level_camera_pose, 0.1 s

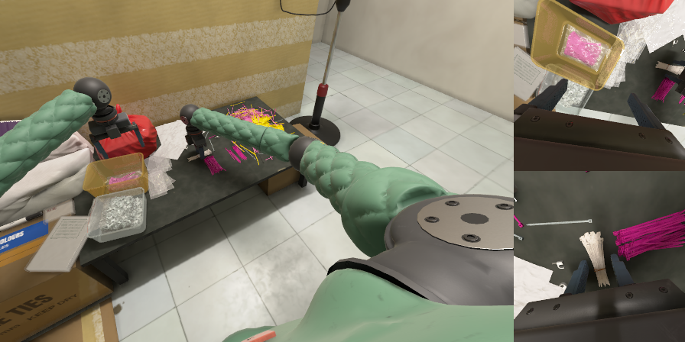R -263 727 791, 0 100 0, 52 0 -85, 42. L -465 533 602, 0 100 0, 85 0 53, 110. Camera 744, 0 73 68, 100 -1 0
R434682448500600500552500415042 L384633400500600500585500553110

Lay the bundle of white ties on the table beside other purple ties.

R434683448500600500552500415042
